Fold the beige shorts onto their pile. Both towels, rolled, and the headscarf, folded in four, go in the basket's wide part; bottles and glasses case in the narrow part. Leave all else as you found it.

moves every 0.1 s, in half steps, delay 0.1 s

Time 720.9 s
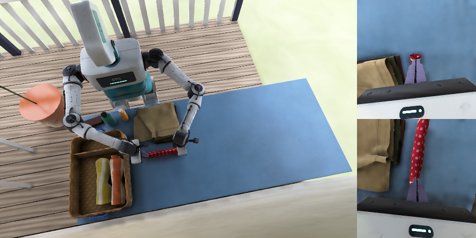C568 R442805311520598504518501402002e362731341 L496805321500600501518501402002e518746392

R505526473 L505524473
R506526475 L504526473
R504524473 L504526475
R504524473 L505524473
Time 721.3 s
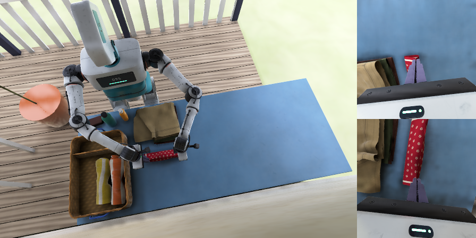C568 R444810305520598504518501402002e367735343 L497811315500600501518501402002e513748388

R505524473 L505524473
R507524472 L505524473
R505524473 L505524473
R504522475 L504522475
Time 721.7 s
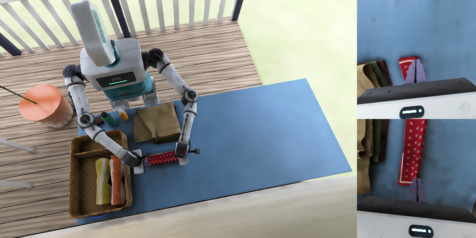C568 R445816299520598504518501402002e375740346 L498816309499600500518501402002e508749383

R504514486 L504512486
L502504495
hold
hold
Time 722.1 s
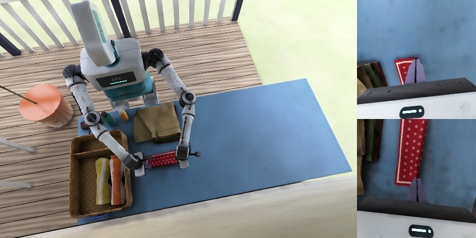C568 R445817298520598504518500402002e380742348 L498818307500600500518500402002e506749382

hold
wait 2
R499500498500500500537 L500500500500500500537
hold
hold
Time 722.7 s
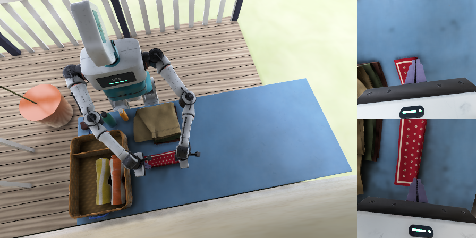C568 R445817297520598504518500402003e380742349 L498818307500600500518500402002e506749382

hold
hold
hold
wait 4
R499474503498504501503 L501474502497494499503
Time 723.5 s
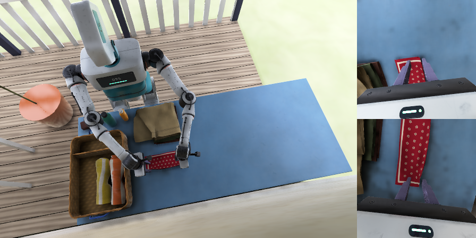C568 R445817297520598504518500402039e380742349 L498818307500600500518500402039e506749382

R497450503498506501500 L504448505496490499500
R497438503498506501500 L506436506496488499500
R499442504501508502500 L504444505496488499500
R493456498501520504500 L500456500494486502500
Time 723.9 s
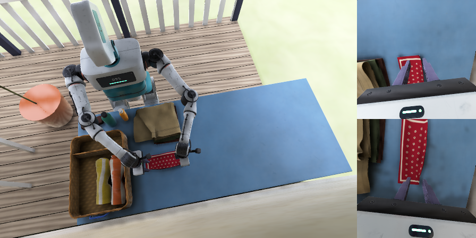C568 R445807298520598502514499401042e374734345 L499807308501600497525497403042e510745385

R488472496503532503500 L493468498494482502500
R485478494503538503500 L490474497494480502500
R485478494503538503500 L492474494492480503500
R485478493501536504500 L492472494492480503500e509490508
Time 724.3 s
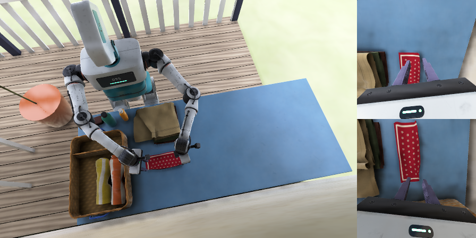C568 R442800297517599499490501401042e371730344 L498800308500600492538492408042e512744386

R485478494501536504500 L490472495492480503500e508488506
R485478494503538503500 L490474495492480503500e509490508
R485478494503538503500 L492474496492480503500
R487480494503538503500 L492474496492480503500
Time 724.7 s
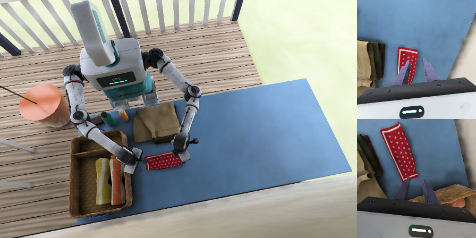C568 R439795296514599496462502408042e370726344 L496794307500599486552488416042e514742388

R487478494503538503500 L492472494492480503500
R485478494504536505500 L492472494492480503500
R484480495504536505500 L492474494493480504500
R482484496501538504500 L492478494494478506500
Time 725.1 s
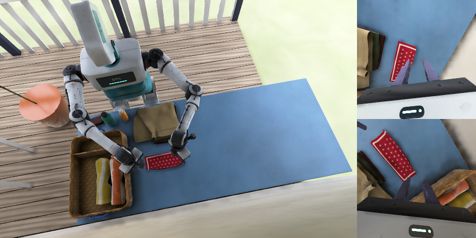C568 R436791295510599495437503422042e371724345 L494788305501598480565484426042e515740389

R480490496501538502500 L491480492494478508500
R477494495500536500500 L493480492493478511500
R477494495501536502500 L493480492493478511500
R477494495501536502500 L493480492493476511500
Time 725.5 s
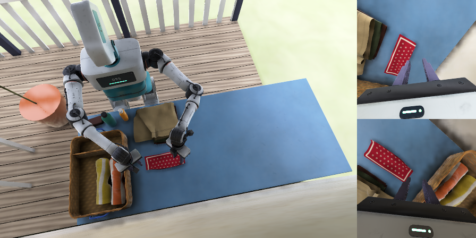C568 R431788294507600493418502443042e367721344 L492783304498597475578486439042e516740389

R478494497501536502500 L493480492493476511500
R476494498501538502500 L493480492493478511500
R476494498501538502500 L492480490493478511500
R476494498503536501500 L493480492493478511500
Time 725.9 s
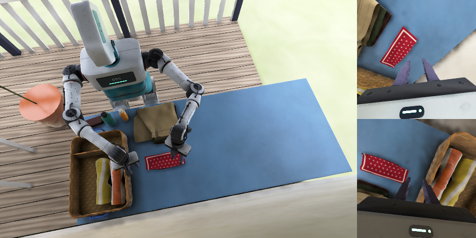C568 R426787293504600492405501469042e363719343 L491779302495595469588490454042e516740390

R477494495502536499500 L493480492491478511500
R477494495500536500500 L495480491491476511500
R478494497501536502500 L495480491493476511500
R476494498501538502500 L493478492493478511500
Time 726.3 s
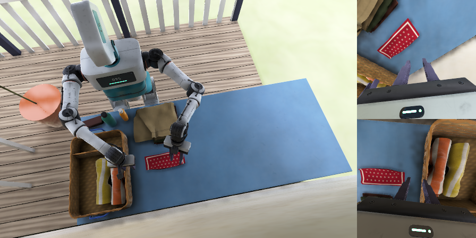C568 R421786292501600492400501496042e360718343 L489774300493592462596495472042e517740391

R478494497501536502500 L493480492493480511500
R487496498501520502500 L496488495496488506500
hold
R500500500500500500500
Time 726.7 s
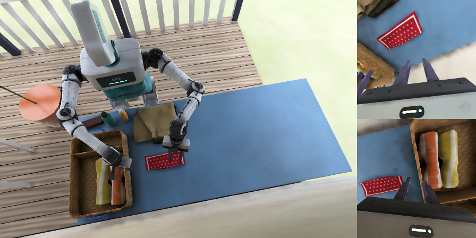C568 R417785291498600493401500517042e359717343 L488771299493590458599500483042e518740391

L500500500500500500500
hold
B500500501
B500500502
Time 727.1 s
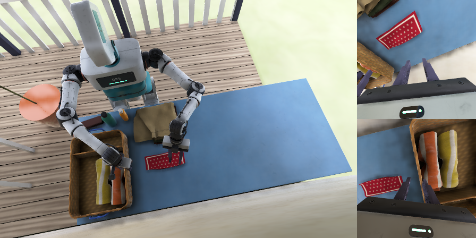C568 R417785291499600493401500517042e359717342 L488771299493590458599500483042e518740391

B500500504
B500500506
B500500507
B500500508
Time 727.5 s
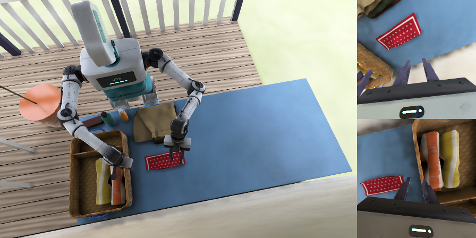C568 R420785292499600493401500515042e361717342 L491771300494590458599500485042e518740393

B500500510
B500500511
B500500512
B500500514
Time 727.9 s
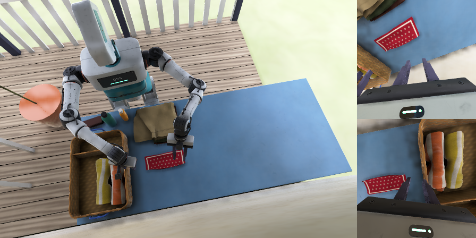C568 R425785293499600493401500512042e364717341 L495771303495590458599500488042e520740397

B500500515
B500500515
B500500516
B500500517
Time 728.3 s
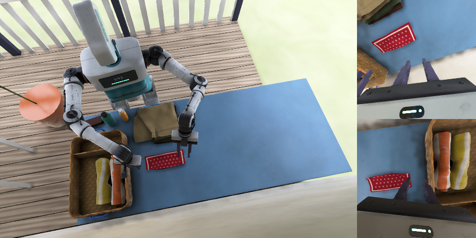C568 R432785294499600493400500507042e369717339 L502771308497590458600500493042e522740403

B500500517
B500500517
B500500517
B500500517
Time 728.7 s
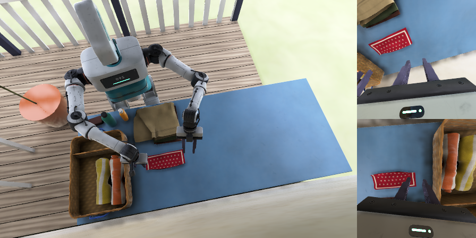C568 R440785296500600493400500502042e375717338 L509771314499590457600500498042e524740410

B500500517
B500500517
B500500516
B500500515
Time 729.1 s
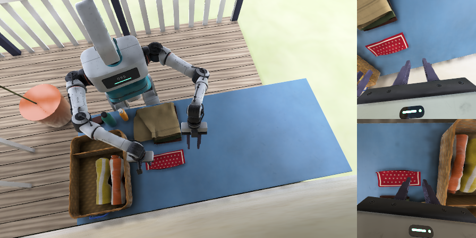C568 R447785298500600493400500497042e380717337 L515771320502590457600500503042e525740416

B500500515
B500500514
B500500513
B500500511
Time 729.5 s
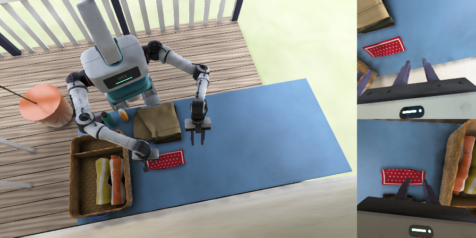C568 R453785300500600493400500492042e385717336 L521771325503590458600500508042e526740422

B500500510
B500500509
B500500507
B500500505
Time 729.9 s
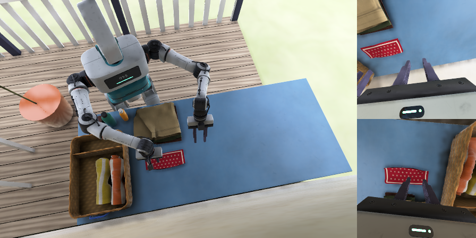C568 R457785302500600493401500489042e387717336 L524771328505590458599500510042e527740425

B500500504
B500500503
hold
hold
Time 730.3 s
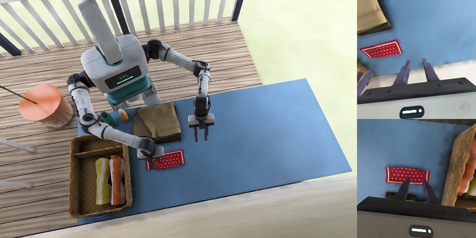C568 R458785303501600493401500489042e388717335 L525771329505590458599500511042e527740426

hold
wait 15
R511524507500498500500
R522548514500496500500
R524560515500494500500
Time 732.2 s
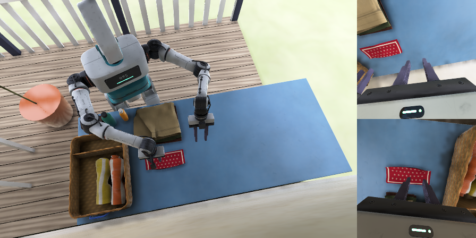C568 R461790304501600493401500487042e390720336 L525771329505590458599500511042e527740426

R524558513500496500500
R524556515502496499500
R525556517502494499500
R524556515
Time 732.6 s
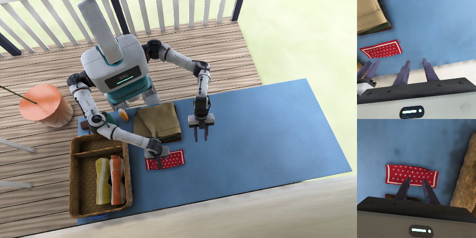C568 R466803308501600494401500483042e396727338 L525771329505591458599500511042e527740426

R524558513500496500500
R513566508
R505568502
R500542500
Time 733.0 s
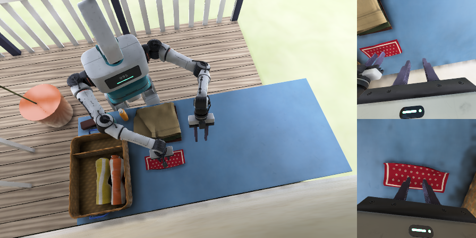C568 R469817309501600494402500481042e400736341 L525771329505590458599500511042e527740426

R500514500
hold
hold
R499506498
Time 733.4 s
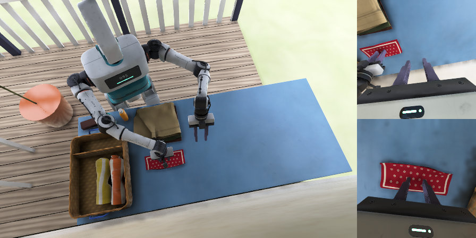C568 R469819309501600494402500481042e400737341 L525771329505590458599500511042e527740426

R500514500
R500520500
R502518499
R500512500
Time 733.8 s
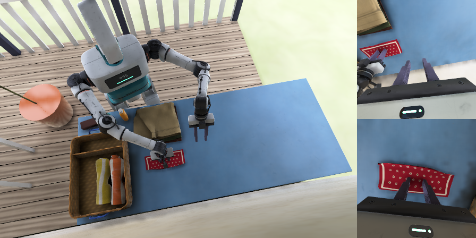C568 R469822309501600494402500481042e401739342 L525771329505590458599500511042e527740426

R501506502500500500497
hold
hold
R500506500500500500509
hold
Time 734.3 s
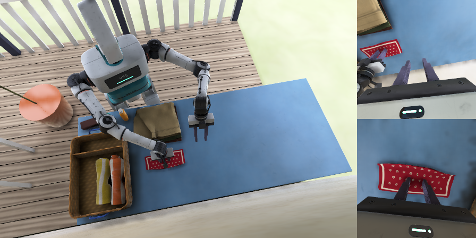C568 R469822309501600494402500481039e401739342 L525771329505590458599500511042e527740426

R498506501
hold
hold
hold
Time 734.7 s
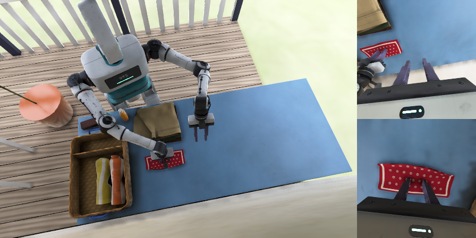C568 R469822309501600494402500481041e401739341 L525771329505590458599500511042e527740426

R498506501500500500490
hold
hold
hold
hold
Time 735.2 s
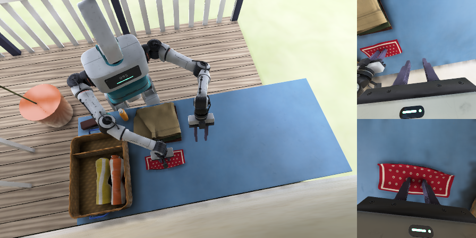C568 R469822309501600494402500481031e400739341 L525771329505590458599500511042e527740426

hold
hold
hold
R500506500500500500490
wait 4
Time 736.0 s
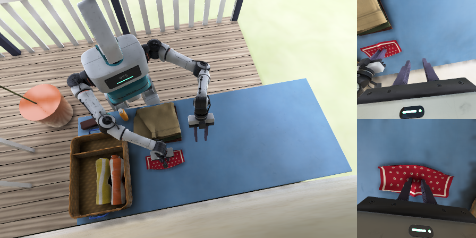C568 R469822309501600494402500481021e400739341 L525771329505590458599500511042e527740426

R499506503503500501497
hold
R501506502500500500500
hold
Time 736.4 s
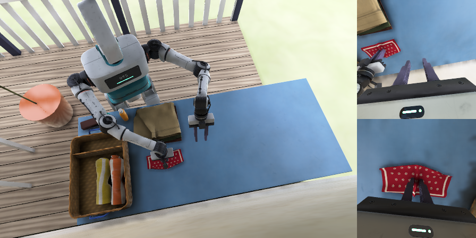C568 R469822309501600494402500481018e401739342 L525771329505590458599500511042e527740426

hold
hold
R498506501500500500503
R498506501500500500494
hold
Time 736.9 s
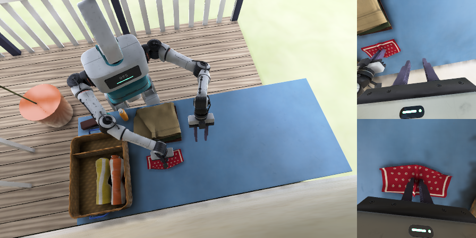C568 R469822309501600494402500481018e400739341 L525771329505590458599500511042e527740426

hold
hold
hold
hold
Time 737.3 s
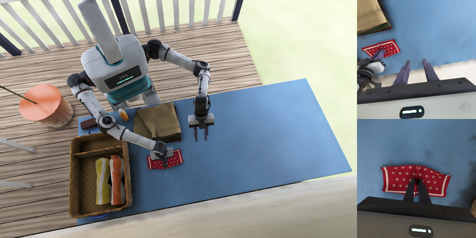C568 R469822309501600494402500481012e400739341 L525771329505590458599500511042e527740426

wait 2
R501506502500500500494
R501506502500500500494
R500506500501500502494
hold
R498506501500500500495
hold
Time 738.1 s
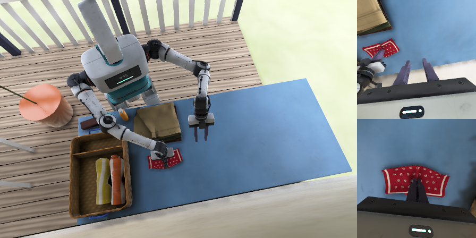C568 R469822309501600494402500481002e401739342 L525771329505590458599500511042e527740426

hold
hold
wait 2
R498494501
R498480501
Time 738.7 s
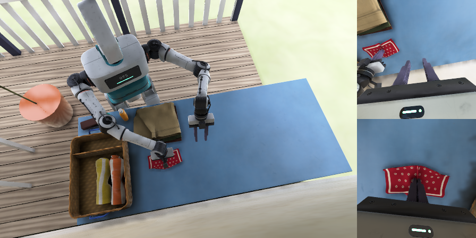C568 R469821309501600494402500481002e400738341 L525771329505590458599500511042e527740426

R500470500
R501470502
R500470500
R498472501
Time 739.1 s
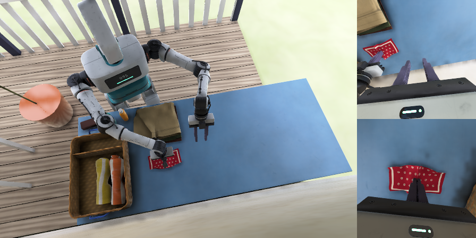C568 R469815309501600494402500481002e399735340 L525771329505590458599500511042e527740426

R498472501
R500474500
R500484500
hold
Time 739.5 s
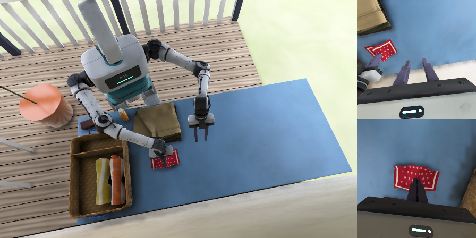C568 R469810309501600494402500481002e399732340 L525771329505590458599500511042e527740426

hold
hold
R500484500
R499468498
R497460499
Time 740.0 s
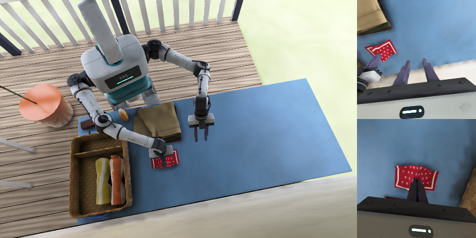C568 R469807309501600494402500481002e398730340 L525771329505591458599500511042e527740426

R498462501
R498462501
R500464500
R500462500
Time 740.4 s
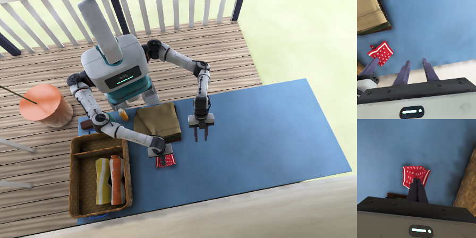C568 R469799309501600494402500481002e398725340 L525771329505590458599500511042e527740426

R500462500
R498462501
R498464501
R499464498
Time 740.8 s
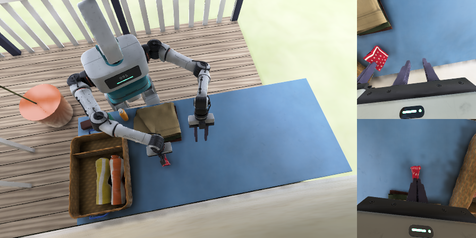C568 R468791309501600494402500481002e397721340 L525771329505590458599500511042e527740426

R500466500
R500478500
hold
hold
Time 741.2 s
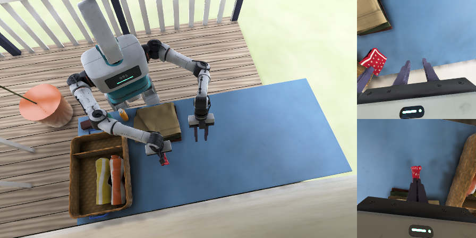C568 R468785309501600494402500481002e398719341 L525771329505590458599500511042e527740426

hold
hold
hold
hold
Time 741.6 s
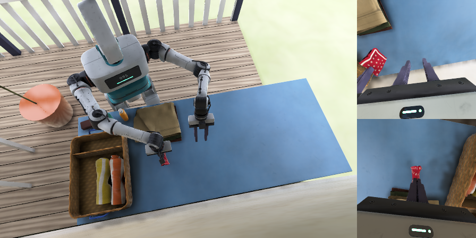C568 R468785309501600494402500481002e398719341 L525771329505590458599500511042e527740426

hold
hold
hold
hold
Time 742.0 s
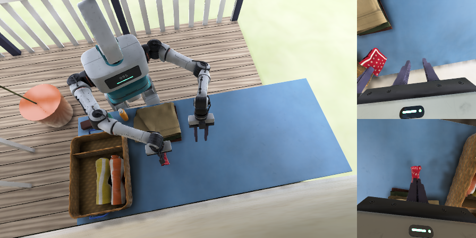C568 R468785309501600494402500481002e398719341 L525771329505590458599500511042e527740426

hold
R489478491498498501500
R478454484496494499500
R475444481496492499500
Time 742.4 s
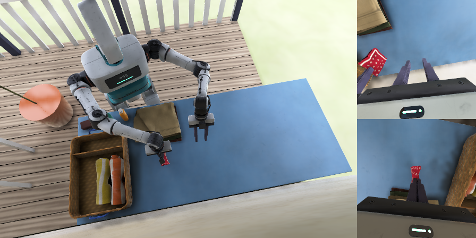C568 R467781308501600493402499480002e395716340 L525771329505591458599500511042e527740426

R475446481496494499500
R476446481496494499500
R474448479496492501500
R462462481494486502500
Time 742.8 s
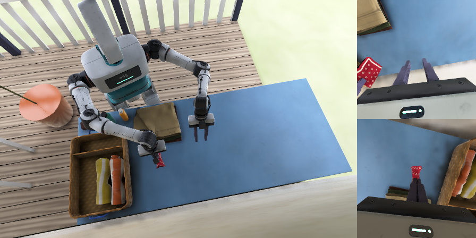C568 R461769303502599489403499475002e390710339 L525771329505590458599500511042e527740426

R452476483494480502500
R447482482495478504500
R447484482497478503500
R450484483497478503500
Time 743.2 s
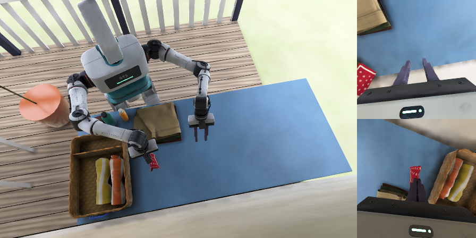C568 R451764299502599485408496461002e377706334 L525771329505590458599500511042e527740426

R448482484495478504500e446482491
R447482482495478504500
R447484482497478503500
R442490480497476503500
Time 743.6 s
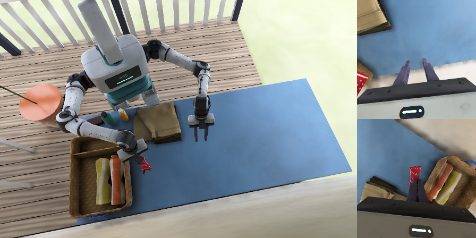C568 R439760296503598482416493446002e365703332 L525771329505590458599500511042e527740426

R439496476498476505500
R438498475498476505500
R439498476496476506500
R437498475496476506500
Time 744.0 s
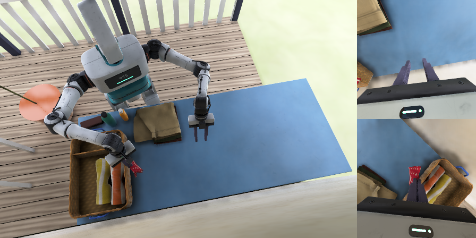C568 R426759290504598480428489432002e353704330 L525771329505590458599500511042e527740426

R437498475498476507500
R437500475498476507500
R438500475498476505500
R438498475498476505500
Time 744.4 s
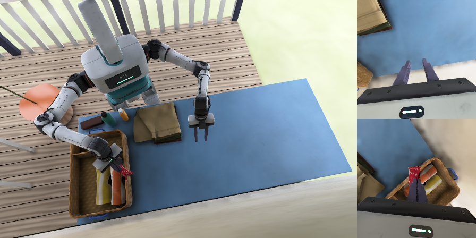C568 R412759285503598478443484420002e341706330 L525771329505590458599500511042e527740426

R439498476498476505500
R439498476496476506500e451504510
R438498475496476506500e453504512
R440500472498476505500
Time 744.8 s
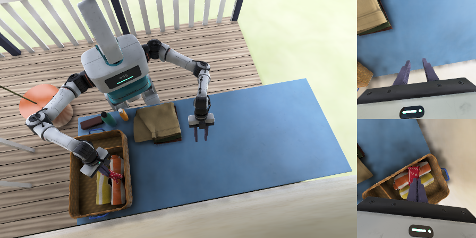C568 R399758279504597476459480411002e330707332 L525771329505590458599500511042e527740426

R442504471498476507500
R443506471498478507500
R445504470498478507500
R445504468496476508500
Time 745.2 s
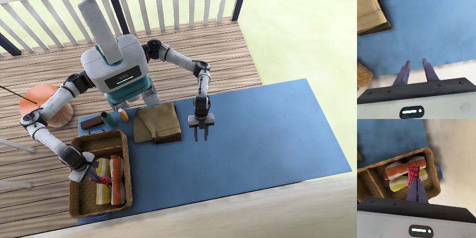C568 R386759273504597476476477406002e324710333 L525771329505590458599500511042e527740426

R445504468496476506500
R445504470498478505500
R445504470498478507500
R443504469496476508500
